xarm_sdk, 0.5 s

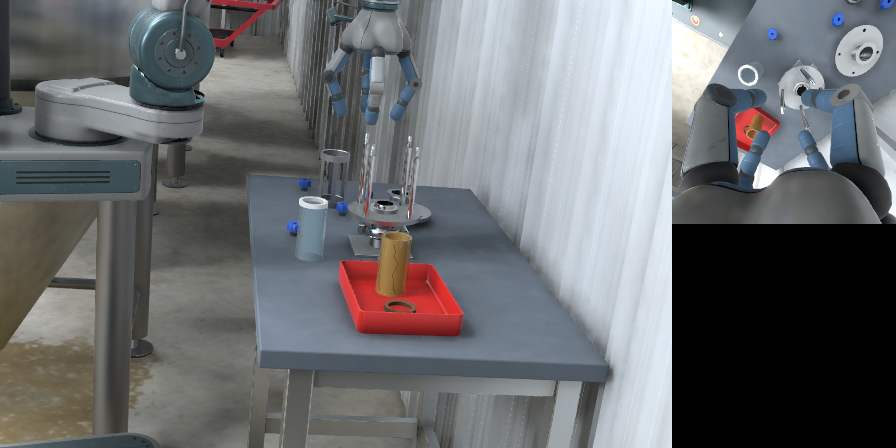R 504 -118 249, 1 0 -100, 95 -30 1, 68, tips 0 -44 158, 43 0 158, 0 43 158, -44 0 158. Camera -151 -1603 577, 36 88 -31, 93 -35 10
arm.set_servo_cartesian([504.0, -117.8, 248.6, 179.5, -0.1, 72.6])
arm.set_gripper_position(361)
arm.move_thumb(0.0, -43.9, 157.6)
arm.move_index(43.5, 0.0, 157.7)
arm.move_middle(0.0, 43.2, 157.7)
arm.move_ring(-43.5, 0.0, 157.6)

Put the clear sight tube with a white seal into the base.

arm.set_servo_cartesian([421.9, -132.8, 177.6, 180.2, 0.1, 68.0])
arm.set_gripper_position(364)
arm.move_thumb(0.0, -43.3, 157.7)
arm.move_index(42.9, 0.0, 157.5)
arm.move_middle(0.0, 43.2, 157.3)
arm.move_ring(-42.9, 0.0, 157.7)
